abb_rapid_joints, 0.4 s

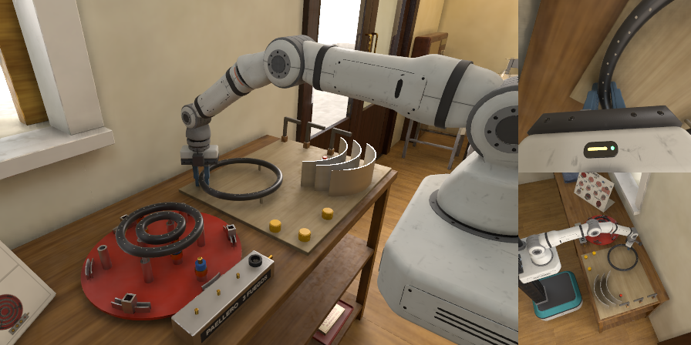R joints 3 78 46 0 55 49, 785 -46 26, 1 -1 -100, -79 -61 0, 20. Torso joints 576. Base. Camera 96 593 535, 52 -72 -46, -81 -59 0
MoveAbsJ [3.5,78.4,46.4,-0.4,54.9,49.3], vmax, fine, tool0;
g_MoveTo 19.6;
Set_torso [576.3];
Set_base [0.0,0.0,0.0];

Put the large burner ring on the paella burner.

MoveAbsJ [3.5,77.0,47.4,-0.4,55.3,49.3], vmax, fine, tool0;
g_MoveTo 0.0;
